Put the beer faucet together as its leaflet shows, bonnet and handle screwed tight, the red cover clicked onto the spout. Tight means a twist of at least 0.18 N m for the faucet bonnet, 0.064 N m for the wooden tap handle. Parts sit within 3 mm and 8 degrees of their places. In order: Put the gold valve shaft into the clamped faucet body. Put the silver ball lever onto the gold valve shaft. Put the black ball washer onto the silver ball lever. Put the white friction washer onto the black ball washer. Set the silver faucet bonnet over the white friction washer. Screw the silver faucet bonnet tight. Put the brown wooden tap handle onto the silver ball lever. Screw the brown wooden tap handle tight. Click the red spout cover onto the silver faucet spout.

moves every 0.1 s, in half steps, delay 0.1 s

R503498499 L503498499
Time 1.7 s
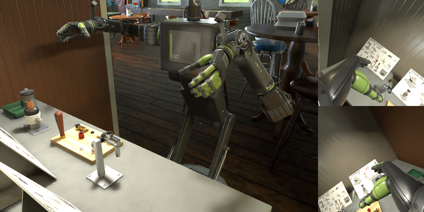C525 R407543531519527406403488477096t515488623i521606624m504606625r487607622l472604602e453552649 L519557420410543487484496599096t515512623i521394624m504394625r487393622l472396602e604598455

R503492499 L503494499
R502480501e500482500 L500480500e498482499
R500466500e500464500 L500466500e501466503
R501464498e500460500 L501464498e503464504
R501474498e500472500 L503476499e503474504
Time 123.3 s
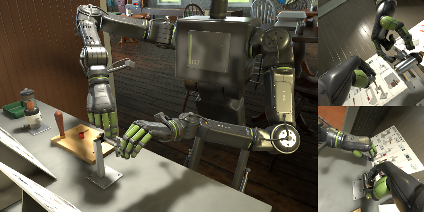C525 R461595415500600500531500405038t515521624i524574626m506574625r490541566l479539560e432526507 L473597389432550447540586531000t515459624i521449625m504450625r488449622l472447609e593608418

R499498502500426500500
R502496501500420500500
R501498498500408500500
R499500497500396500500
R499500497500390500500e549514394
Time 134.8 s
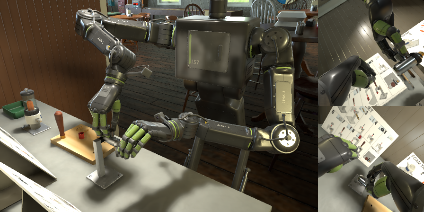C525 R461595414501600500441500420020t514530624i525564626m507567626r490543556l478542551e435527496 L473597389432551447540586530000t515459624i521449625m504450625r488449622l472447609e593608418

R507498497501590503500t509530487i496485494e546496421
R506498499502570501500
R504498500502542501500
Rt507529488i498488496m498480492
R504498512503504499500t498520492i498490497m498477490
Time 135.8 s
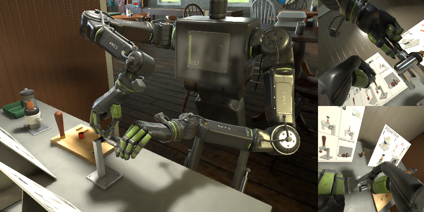C525 R461595412499600499402499480000t526551617i523559624m507566626r490542557l478541551e445527479 L473598389432551447540586531000t515459624i521449625m504450625r488449622l472447609e593608418

Rt489468507i501514501m500508499r500499507l501499507
Rt487466506m500507500r500499505
Rt493484501
Rt499498500m500501500
Rt501505500m500499500
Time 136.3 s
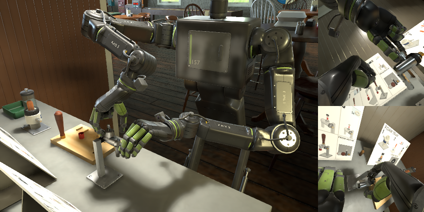C525 R462595414500600500402500480044t513515624i524573625m506575625r490540566l479539559e445527479 L474597389432550447540586530000t515459624i521449625m504450625r488449622l472447609e593608418

R503500499500494500500t502505500
R503498502500490500500
R502496504500486500500
R501496503498482499500
R501496503498482499500
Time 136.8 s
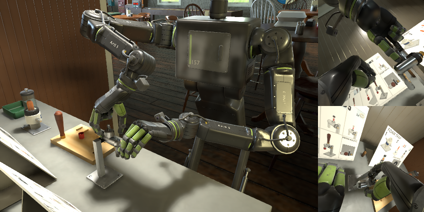C525 R462595413500600500404500471039t515520624i524573625m506574625r490540566l479539559e444527480 L474597389432550447540586531000t515459624i521449625m504450625r488449622l472447609e593608418

R501498503500486500500
R502498501500492500500
hold
hold
Rt500504500i500496500m500495500
hold
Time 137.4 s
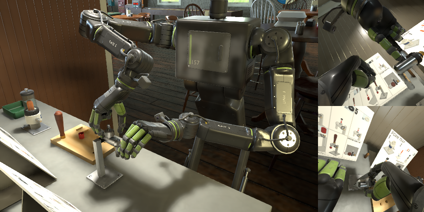C525 R462595413500600500407500463039t515520624i524573625m506574625r490540566l479539559e442527483 L473597389432550447540586531000t515459624i521449625m504450625r488449622l472447609e593608418

Rt500504500i500496500m500495500
Rt500504500i500496500m500501500
Rt500504500i500496500
Rt500504500i500496500
Rt500504500i500501500
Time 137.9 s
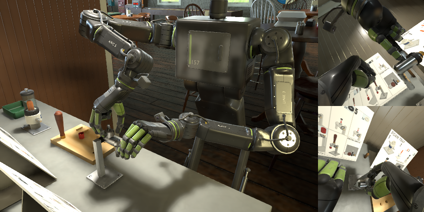C525 R462595413500600500407500463029t515526624i524567625m506572626r490540566l479539559e442527483 L473597389432550447540586531000t515459624i521449625m504450625r488449622l472447609e593608418

Rt500504500i500501500
Rt500504500
Rt500504500
Rt500502499i499498499m500497499
Rt501512496i499492498m500492498r500500498l500500498
Rt502518493i499489497m499489496r500500497
Rt502521492i499489497m499489496r500500497l501500497
Rr500500497
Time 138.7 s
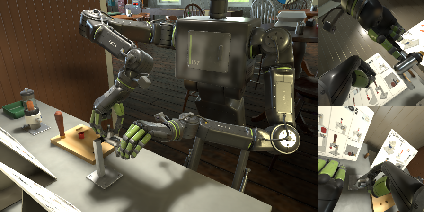C525 R462595413501600500407500463021t515532624i524566625m506571625r490540564l479539558e442527483 L473597389432550447540586531000t515459624i521449625m504450625r488449622l472447609e593608418

Rt503523491i498490497m500488496r500500497l501501498
Rt503526489i498489496m500486495r500500497l500500498
Rt504528488i497487496m500485495r500500497l500500498
R501496503500508500500l500500498
R501496503500516500500r500501498l500501498
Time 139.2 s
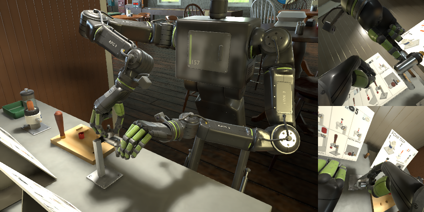C525 R462595413500600500407500463019t515533623i524564624m506571625r490540560l479540554e442527483 L474597389432550447540586531000t515459624i521449625m504450625r488449622l472447609e593608418

R501498503500526500500r500501498l500501498
R500498504500532500500e517500475
R499498506502530501500t499524489m500484494r500501499l500501499
R500498507502524501500
R499498509500514500500
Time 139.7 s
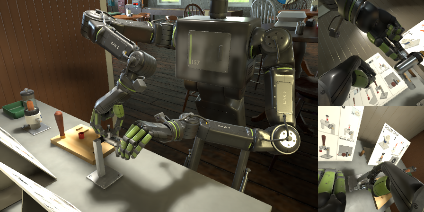C525 R462595412500600500401500484016t518536623i523562624m507571625r490541557l478541552e445527478 L474597389432550447540586531000t515459624i521449625m504450625r488449622l472447609e593608418

Rt500524489i499491497m499482493r499501499
hold
hold
R499498509502506501500
R499498509502510501500
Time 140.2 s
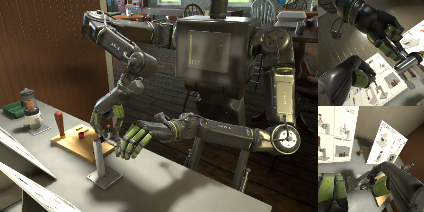C525 R462595412500600499401500490016t517536623i524562624m507572625r490542556l478542551e446527477 L474597389432550447540586531000t515459624i521449625m504450625r488449622l472447609e593608418

R499498509500514500500
R499498509501518498500
R499498509501516498500
R498498511502514501500
R500498512t498523490i498492498m498479492r500501500
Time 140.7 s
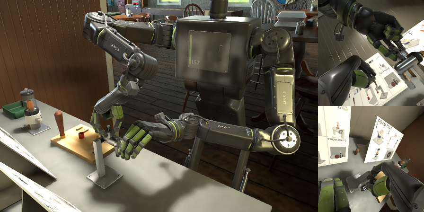C525 R462595412500600499400500500013t518538622i524560624m508572625r490542556l478542551e447528475 L474597389432551447540586531000t515459624i521449625m504450625r488449622l472447609e593608418

Rt495520491
hold
Rm498478491
Rt496514494i499496498m498483494
Rt498505498i500499499m499494498
Rt500499500i500501500m500501500
Rt500497500i500503500m501503500
Rt499495500i500505500m501504499
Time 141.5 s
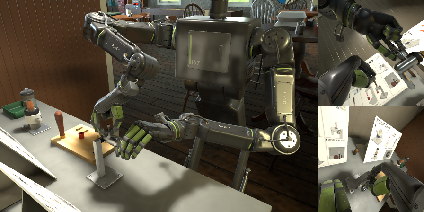C525 R462595412500600499400500503011t521540622i524559624m507573626r490543556l478542551e448528474 L474597389432550447540586531000t515459624i521449625m504450625r488449622l472447609e593608418

Rt496482502i501514501m500510499r500499502l500499501
Rt494478502i500516501r500498506l501498506
Rt494481501i499514500m499501500r500499504
Rt497494500i499504500m499494500l500499502
Rt500501500i499498500m499493500r500500502l500500502
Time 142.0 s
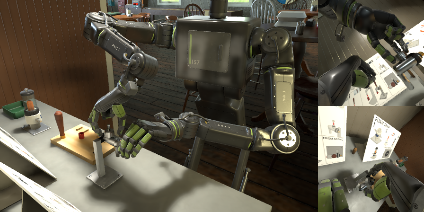C525 R462595413500600500400500504047t516518624i524577625m507583625r490541561l479539556e448528474 L473597389432550447540586530000t515459624i521449625m504450625r488449622l472447609e593608418

Rt500503501i500496501
Rt500501501r500500502l501499502
Rr500500502l500500502
Rr500500502
Rr500500502l500500501
hold
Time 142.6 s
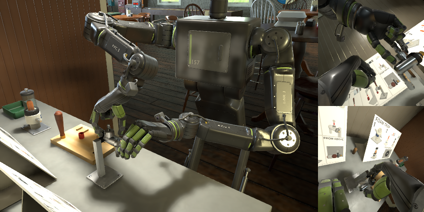C525 R462595413500600500400500504042t515518625i524575626m506576625r490541565l478539560e448528474 L473597389432550447540586531000t515459624i521449625m504450625r488449622l472447609e593608418

Rr500499501
R502494501t500501500i500499500
R501478503t500505499i500497499m500498500l501500499
R501460503t500502500i500498500l501500500
R496450507500494500500t500505500i500497500m500498500
R486450515500486500500t500499500i500501500m500501500e486468531
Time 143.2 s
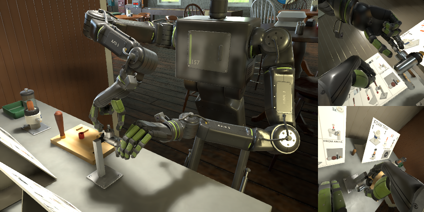C525 R462590413500600500400500503038t515521624i524573625m506574625r490540566l479539559e448526475 L473597389432550447540586531000t515459624i521449625m504450625r488449622l472447609e593608418

R465466535500468500500t500499500i500501500m500499500
R441484553500450500500
R425496564501438498500m500499500
R420500568501432498500
R421504571500428500500e452526663
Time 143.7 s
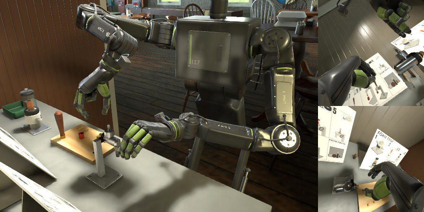C525 R448584425500600500407501462038t515521624i524573625m506573625r490540566l479539560e436523497 L473597389432550447540586531000t515459624i521449625m504450625r488449622l472447609e593608418

R424504571500428500500e470532663
R425506569500430500500e488542650
R427508565500434500500
R431510563500438500500
R436510559500440500500
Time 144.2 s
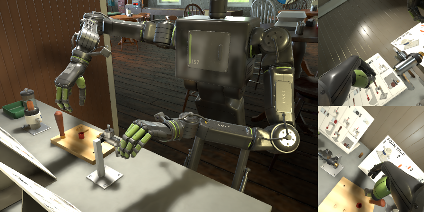C525 R426587444501600500449500414038t515521624i524573625m506573625r490540566l479539560e429532538 L473597389432550447540586530000t515459624i521449625m504450625r488449622l472447609e593608418

R439510554500442500500
R439512554502442501500
R441512553500444500500
R449514548498448499500
R458516542499456502500
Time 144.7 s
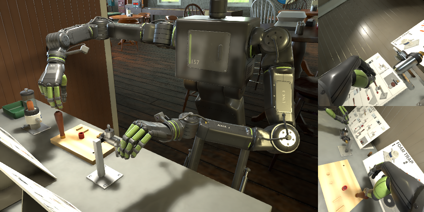C525 R409590458501600500500500400038t515521624i524573625m506573625r490540566l479539560e432539552 L473597389432550447540586531000t515459624i521449625m504450625r488449622l472447609e593608418

R474524526499472502500
R492528509
R502518501502498501500
R504506500
hold
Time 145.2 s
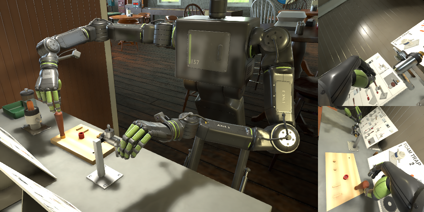C525 R404596463500600500517500401038t515521624i524573625m506573625r490540566l479539560e432541552 L473597389432550447540586531000t515459624i521449625m504450625r488449622l472447609e593608418

hold
hold
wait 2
R501506503
R499518506
R500526504500502500500
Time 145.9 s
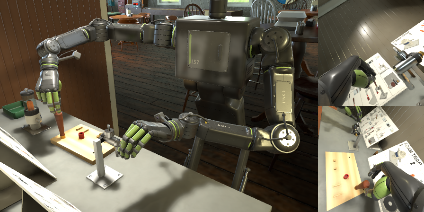C525 R403598463500600500516500401038t515521624i524573625m506573625r490540566l479539560e432541552 L473597389432550447540586531000t515459624i521449625m504450625r488449622l472447609e593608418

R502526504
R503526502
R504522500
R503512499
hold
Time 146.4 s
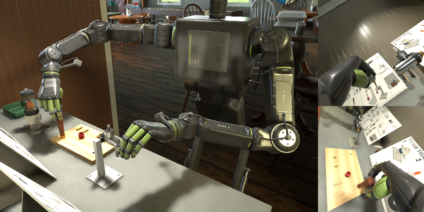C525 R403605464500600500516500401038t515521624i524573625m506573625r490540566l479539560e432543551 L473597389432550447540586531000t515459624i521449625m504450625r488449622l472447609e593608418

hold
Rt500505500i500495500m500496500
hold
Rt500505500i500495500m500496500
Rt500504500i500495500m500496500
Rt500504500i500495500m500496500
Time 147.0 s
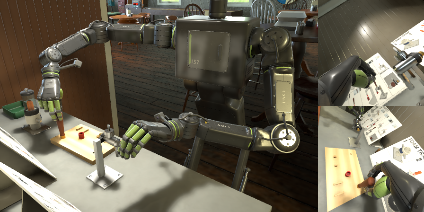C525 R403606464500600500516500401028t515525624i524569625m506569625r490540566l479539560e432543551 L473597389432550447540586531000t515459624i521449625m504450625r488449622l472447609e593608418

Rt500504500i500495500m500496500
Rt500499500i500494500m500501500
Rt500505498i499498499m500498499
Rt501511497i499497498m500496498r500500497l500500498
Rt501512497l501500497
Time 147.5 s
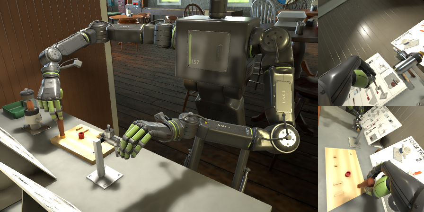C525 R403605464500600500516500401024t515526625i524563626m506567625r490540566l479539560e432543551 L473597389432550447540586531000t515459624i521449625m504450625r488449622l472447609e593608418

Rt501510498i499496499r500500497
Rt501509498r500500497l501500497
Ri499495499m500495499r500500497
Rr500500497l500500498
Rt501509498r500500497l500500498
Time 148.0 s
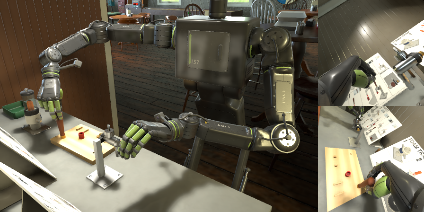C525 R403606464500600500516500401022t515529624i523564625m506566625r490540561l479539555e432543551 L473597389432550447540586531000t515459624i521449625m504450625r488449622l472447609e593608418

R504494500t501510497i500494498l500501498
R504480500r500501498l500501498
R503462499r500501498
R506452499500498500500i499495499m500495498l500501499
R513450494500496500500e500486496
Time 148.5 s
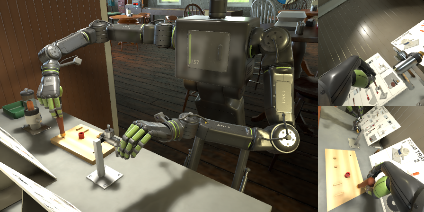C525 R403602464500600500516500401021t515529624i524564625m506566625r490540558l479540552e432542552 L473597389432550447540586531000t515459624i521449625m504450625r488449622l472447609e593608418

R530448478500490500500r499501499l500501499e497482486
R547446461500482500500t500511498l500501499e492484474
R566444447500476500500m499494498r500502499e488480458
R577440437500472500500e490470452
R580438434500470500500t501512497i499494498e489472442
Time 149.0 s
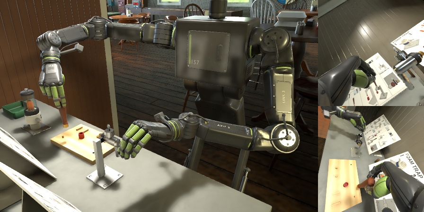C525 R411590457500600500526500403021t515529624i524564625m507566625r490541556l478541551e431538547 L473597389432550447540586531000t515459624i521449625m504450625r488449622l472447609e593608418

R580440434500468500500e491470434
R583444434500468500500
R584442432500468500500
R584444432500468500500
R584448432500468500500
